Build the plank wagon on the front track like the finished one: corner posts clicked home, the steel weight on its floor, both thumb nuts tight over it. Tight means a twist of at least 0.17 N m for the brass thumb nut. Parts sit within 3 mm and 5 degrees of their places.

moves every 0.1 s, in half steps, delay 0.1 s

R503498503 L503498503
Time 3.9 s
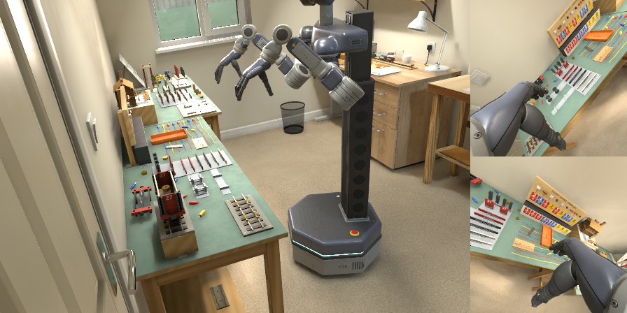C526 R482606684501600500400501502096t515488623i521606624m504606625r487607622l472604602e561607668 L507598580500600500600500497096t515512623i521394624m504394625r487393622l472396602e586598557

hold
Ri501500500r500489501l500498501
R502500501i502500500m501500500r500458494l502476507
Rm502500500r502436467l506446496
Rm502500500r503448447l507438468
Ri501500500r502475456l504461454
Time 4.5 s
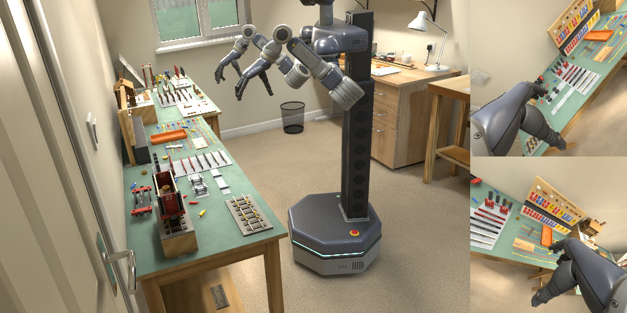C526 R482607683501600501400501502096t515488623i523605624m505606625r488564614l474578609e561607668 L507598580500600500600500497096t515512623i521394624m504394625r487393622l472396602e586598557

Rl502488462
Rl500500484
Rr500501495l501500495
Lm500502500
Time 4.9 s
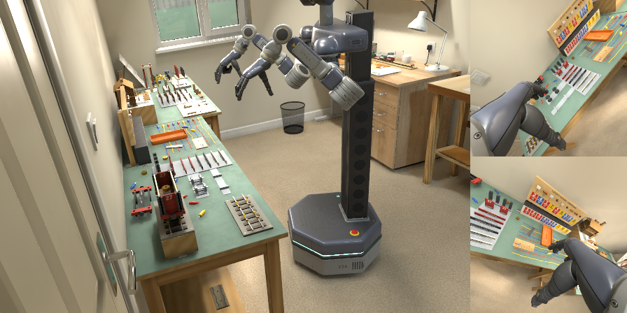C526 R482607683501600501400501502096t515488623i524605624m506606625r490539571l479539562e561607668 L507598580500600500600500497096t515512623i521394624m504394625r487393622l472396602e586598557

Li498500500m500519499r500511501l500502501
Rl500501499 Li496500500m500544485r500542494l502524507
Li495500500m501556462r502564467l506554496
Lm502542456r503552448l507562468
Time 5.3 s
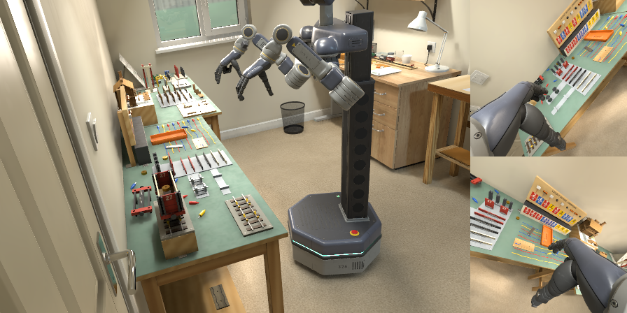C526 R482607683501600501400501502096t515488623i524605624m506606625r490540567l479539560e561607668 L507598580500600500600500497092t515512623i519394624m504415623r487409622l472402605e586598557

Li498500500m502519468r502524453l504539454
Lm501504487l502512463
Lm501501494r500500493l500499483
Lm500500495r500500498
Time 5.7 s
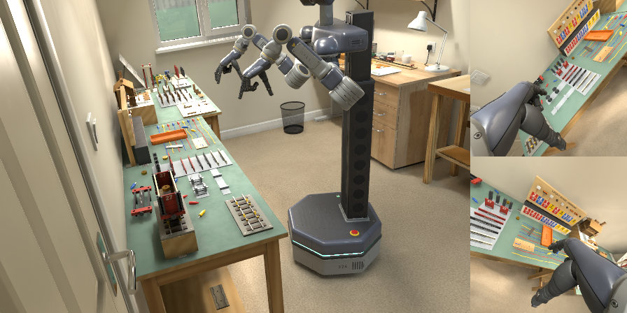C526 R482607683501600501400501502096t515488623i524605624m506606625r490540566l479539560e561607668 L507598580500600500600500497071t515512623i516395624m506456579r490460569l478462566e586598557

R501494502 L501494502r500500498
R501480502e500482500 L501480502l501500499e500484500
R503464503e500464500 L501464502e500466500
R503452503e500456500 L504452501e498456499
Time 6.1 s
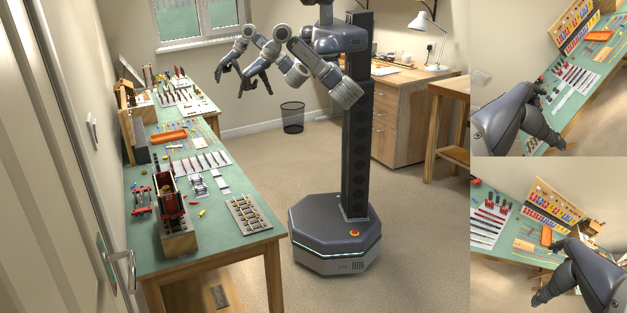C526 R482605683501600501400501502096t515488623i524605624m506606625r490540566l479539560e561605668 L507596580500600500600500497072t515512623i516394624m506456574r490460566l478461560e586597557

R503446503e496452501 L504446501e496452499
R501450502e498454499 L503450503e498454499
R501460502e500460500 L501460502e500462500
R503460503e500462500 L501460502e500462500
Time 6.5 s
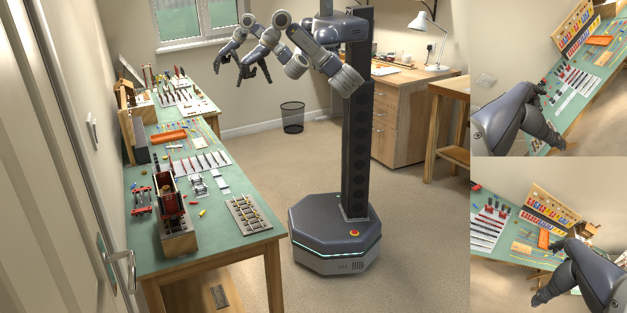C526 R482594684500600501400500502096t515488623i524605624m506606625r490540566l479539560e560595667 L507585580500600500600500497072t515512623i516394624m506456574r490460566l479461560e585586556

R503464503e502464501 L503462503e500464500
R503476503e504474501 L503476503e504476501
hold
R502500501
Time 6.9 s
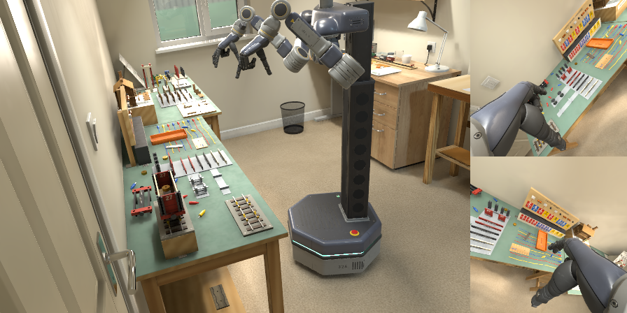C526 R482587684501600500400501502096t515488623i524605624m506606625r490540566l479539560e561587668 L507578580500600500600500497072t515512623i516394624m506456574r490460566l479461560e586579557

hold
hold
hold
L503496503
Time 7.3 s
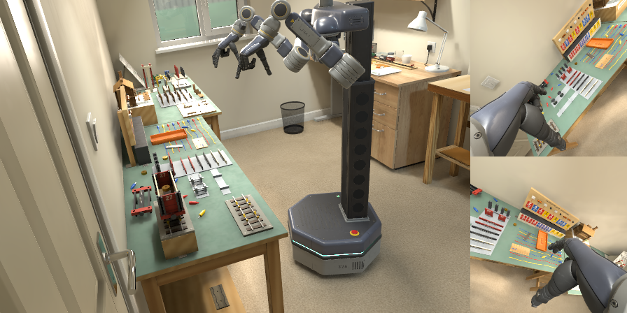C526 R482587683501600501400501502096t515488623i524605624m506606625r490540566l479539560e561587668 L507578580500600500600500497072t515512623i516394624m506456574r490460566l479461560e586579557

R501494504499502502500
R494486507498502506500e488502505
R484476510497504511500e481506509
R477466514495506515500e473510513
R475458515494508519500e465512519
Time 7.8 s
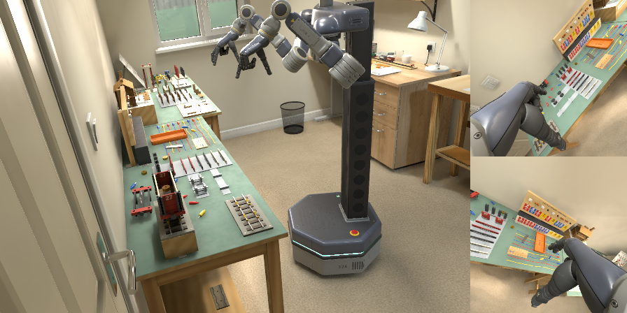C526 R480584684496600499400496504096t515488623i524605624m506606625r490540566l479539560e559588669 L507578580500600500600500497072t515512623i516394624m506456574r490460566l479461560e586579557

R472450517493508523500e460514523
R470442518492508527500e453516530
R470438516493508529500e449520537
R471438514495506530500e448522543
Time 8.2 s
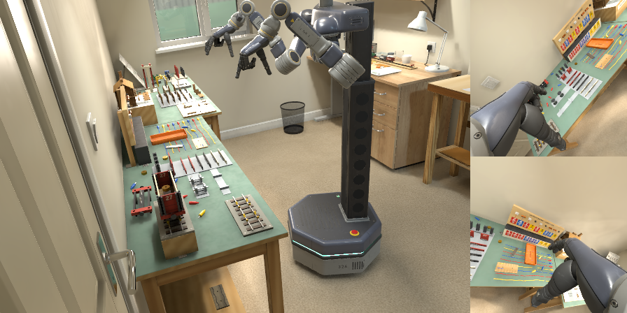C526 R472573687479598496403480511096t515488623i524605624m506606625r490540566l479539560e550591674 L507578580500600500600500497072t515512623i516394624m506456574r490460566l479461560e586579557

R472438510495504530500e446522549
R475442505497502530500e444524556
R477450499500500529500e443526566
R481464494501498525500e447526572
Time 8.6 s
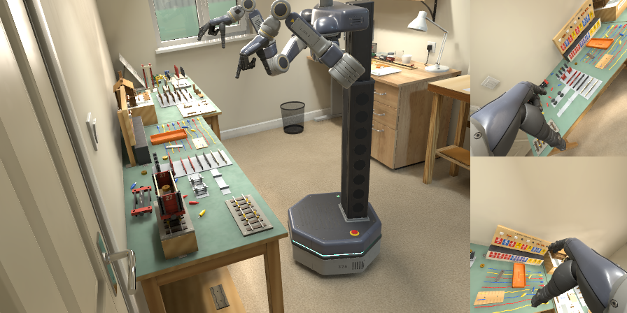C526 R465560689458590494410459515096t515488623i524605624m506606625r490540566l479539560e538596684 L507578580500600500600500497072t515512623i516394624m506456574r490460566l479461560e586579557

R483478487502494521500e452524576
R485496481504492516500e454524582
R485518479505490510500e462526587
R485540479507490504500e469524591
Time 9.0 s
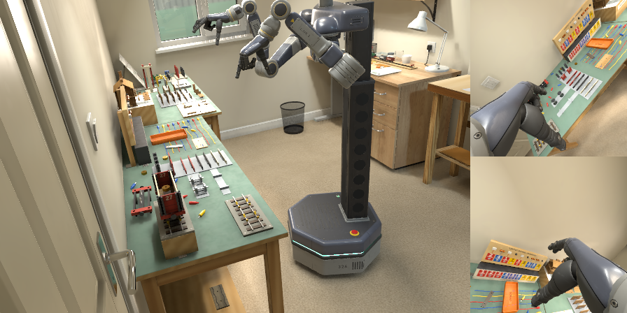C526 R460555686444582495418444511096t515488623i524605624m506606625r490540566l479539560e527601701 L507578580500600500600500497072t515512623i516394624m506456574r490460566l479461560e586579557

R487560481509490498500e474522593
R487580488509490490500e481520590
R492596493507490483500e490518589
R496608501506492479500e497518587
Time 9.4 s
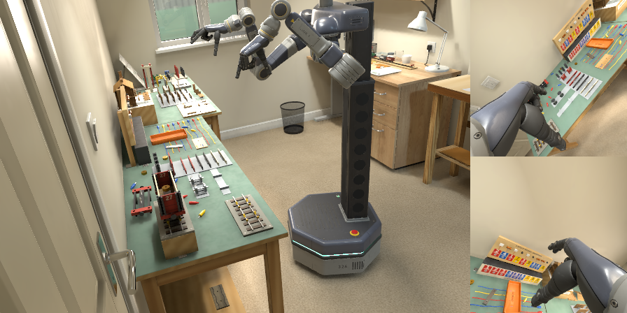C526 R456568681445584497416445501096t515488623i524605624m506606625r490540566l479539560e521606721 L507578580500600500600500497072t515512623i516394624m506456574r490460566l479461560e586579557

R502620509505494476500e503518582
R507626517504498472500e508516578
R514624523503500470500e510512572
R521620527503502470500e514512565
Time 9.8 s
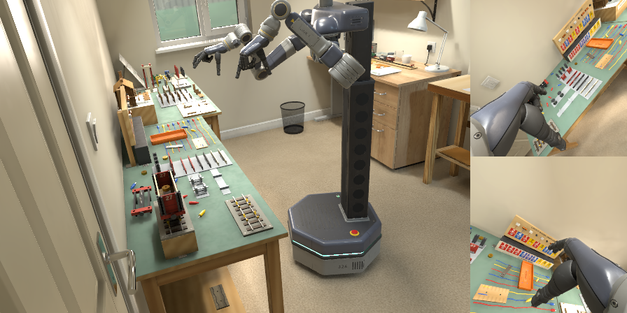C526 R456594683461592499408461496096t515488623i524605624m506606625r490540566l479539560e522610739 L507578580500600500600500497072t515512623i516394624m506456574r490460566l479461560e586579557

R526612531500502471500e516510559
R528602531500504473500e516508551
R531590530500506473500e515506542
R529578528501506477500e515506534
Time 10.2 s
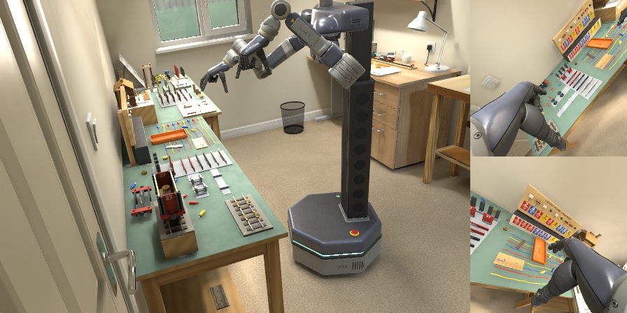C526 R462620689482598500402482498096t515488623i524605624m506606625r490540566l479539560e525612753 L507578580500600500600500497072t515512623i516394624m506456574r490460566l479461560e586579557

R528564525499504481500e512504529
R523546520499504483500e508502521
R517530513499504489500e505500512
R510516509500502494500
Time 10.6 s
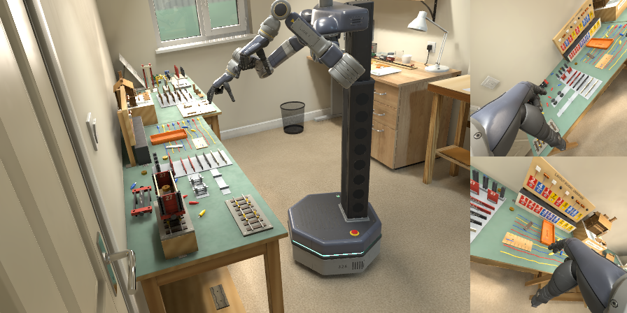C526 R468635694498600500400498501096t515488623i524605624m506606625r490540566l479539560e528614760 L507578580500600500600500497072t515512623i516394624m506456574r490460566l479461560e586579557

R505506504
R503500503
hold
hold
hold
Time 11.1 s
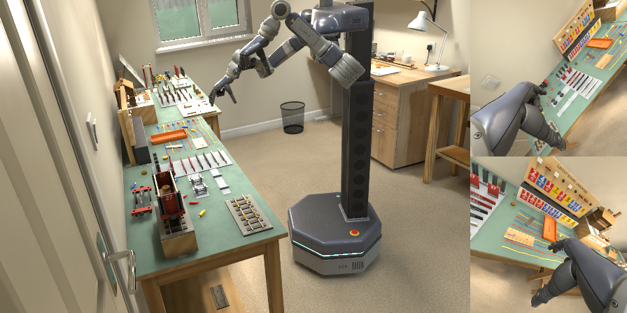C526 R469637695501600500400501502096t515488623i524605624m506606625r490540566l479539560e529614760 L507578580500600500600500497072t515512623i516394624m506456574r490460566l479461560e586579557

hold
hold
R503498503
hold
R503498503
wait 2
B501502501
B503507504
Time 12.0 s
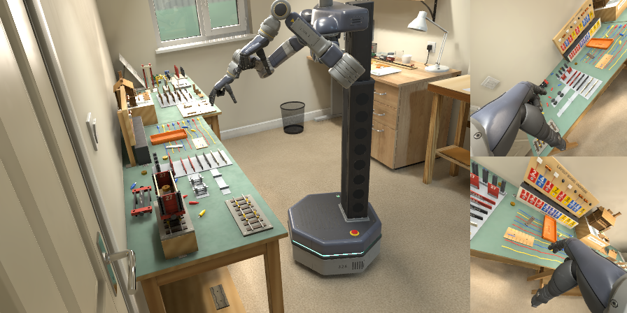C526 R470637695500600500400500502096t515488623i524605624m506606625r490540566l479539560e529614761 L507578580500600500600500497072t515512623i516394624m506456574r490460566l479461560e586579557

B506515507
B509524511
B512532515
B514539519
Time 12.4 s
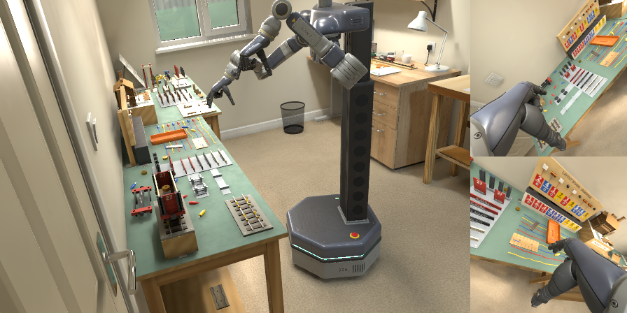C526 R466637685500600500400500500096t515488623i524605624m506606625r490540566l479539560e525614753 L507577571500600500600500500072t515512623i516394624m506456574r490460566l479461560e586579550

B516545522
B518551524
B520555526
B521558528
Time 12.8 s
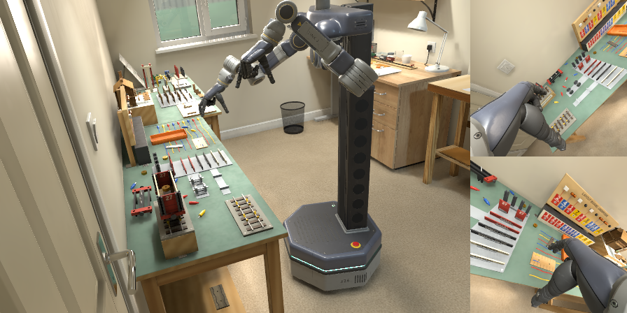C526 R459637654500600500400500493096t515488623i524605624m506606625r490540566l479539560e513614728 L507578543500600500600500507072t515512623i516394624m506456574r490460566l479461560e587579530

B522560530
B522562530
B522562530
B522561529
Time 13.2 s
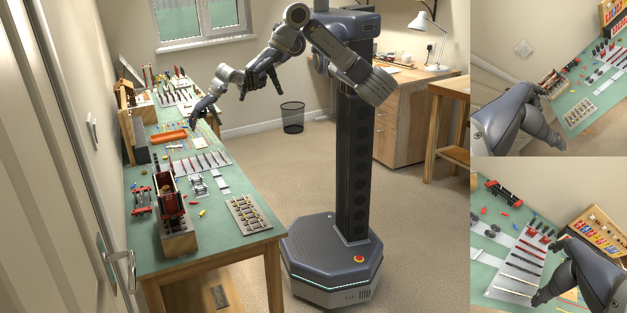C526 R452637613501600500401501484096t515488623i524605624m506606625r490540566l479539560e500614693 L510578507500600500599500516072t515512623i516394624m506456574r490460566l479461560e591579503

B521559529
B520556527
B519552525
B517547523
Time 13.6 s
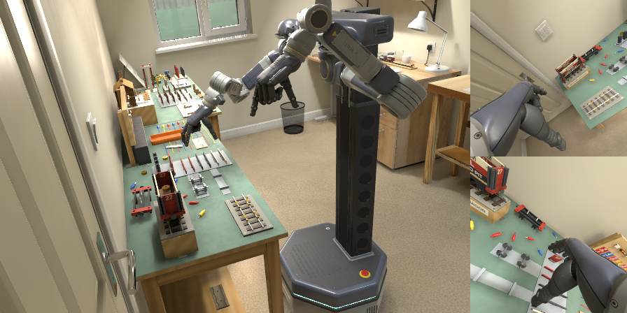C526 R450637575500600500403501475096t515488623i524605624m506606625r490540566l479539560e490614658 L516578474500600501597500524072t515512623i516394624m506456574r490460566l479461560e598579476

B515540520
B513533516
B510526513
B507519509
